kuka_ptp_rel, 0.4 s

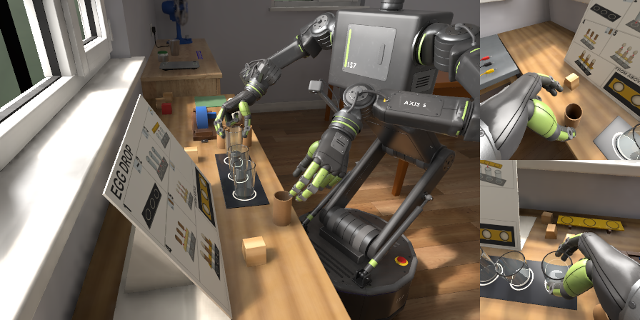R joints 41 44 -54 127 18 -85 109, 487 -135 92, 32 45 -83, 82 -57 0, 50, tips 15 13 124, 24 78 125, 6 78 126, -10 43 56, -22 42 51. L joints 67 53 -79 119 26 -80 129, 534 200 107, 42 -37 -83, -67 -74 -1, 73, tips 15 -3 124, 24 -91 126, 6 -91 126, -10 -41 66, -21 -39 59. Torso joints 306. Base. Camera 971 640 482, -48 -74 -46, -84 55 -1

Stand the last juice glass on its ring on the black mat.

R: PTP_REL {A1 -0.45, A2 0.00, A3 -0.21, A4 -0.27, A5 -0.53, A6 0.52, A7 0.12}
R: GRIP(35.1)
L: GRIP(73.2)
